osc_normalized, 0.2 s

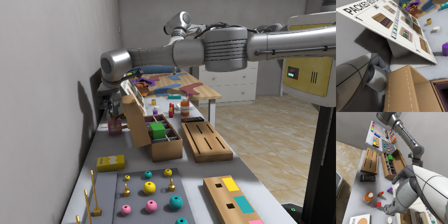R 505 -311 205, 0 0 -100, 50 86 0, 45, tips 12 9 133, 17 93 135, 6 47 80, -11 44 71. L 787 -138 72, 0 0 -100, -46 89 0, 2, tips 16 -36 134, 18 -62 135, 7 -47 76, -11 -43 68. Base. Camera 698 730 354, -13 -94 -31, -99 15 -3

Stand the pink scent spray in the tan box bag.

[0.000, 0.000, 0.000, 0.000, 0.000, 0.000, 0.14, 0.000, 0.000, 0.000, 0.000, 0.000, 0.000, 0.000, 0.000, 0.000, 0.000, 0.000, 0.000, 0.003, 0.001, 0.038, 0.000, 0.000, 0.000, 1.00, 0.001, -0.007, 0.000, 0.000, 0.000, 0.000, 0.000, 0.000, -0.008, 0.000, 0.000, -0.008, 0.000, 0.000, 0.000]
